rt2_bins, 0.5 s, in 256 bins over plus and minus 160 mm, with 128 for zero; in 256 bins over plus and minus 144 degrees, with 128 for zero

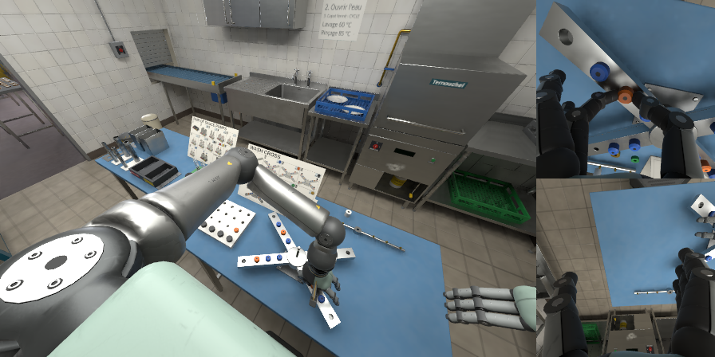R 396 -324 335, 0 0 -100, 0 100 0, 126, tips 0 -75 145, 23 74 147, 0 74 147, -23 74 147. L 378 2 81, 2 -8 -100, -10 99 -8, 14, tips 0 16 142, 23 -81 144, 0 -15 146, -23 -78 145. Base. Head 30 43. Camera 124 39 787, 63 37 -69, 50 -86 0

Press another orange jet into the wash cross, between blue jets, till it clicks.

0 128 128 128 128 128 128 0 128 128 128 128 128 128 128 128 128 128 128 128 129 128 137 128 128 128 226 128 148 138 128 125 127 128 95 150 128 128 128 128 128 128 128 128
